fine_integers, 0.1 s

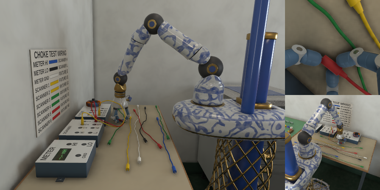R 499 -152 802, 3 -8 -100, -41 91 -8, 19, tips 0 -25 131, 13 7 134, -11 6 133. Base. Camera 413 1010 1210, -3 -98 -21, -100 3 3
49901,-15250,80174,-6626,30564,-1291,1897,0,-2483,13081,1298,701,13357,-1124,629,13308,0,0,0

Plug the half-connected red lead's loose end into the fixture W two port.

49883,-15186,81076,-6627,30587,-1212,1640,0,-2468,13249,1059,607,13247,-1054,566,13217,10,-9,0
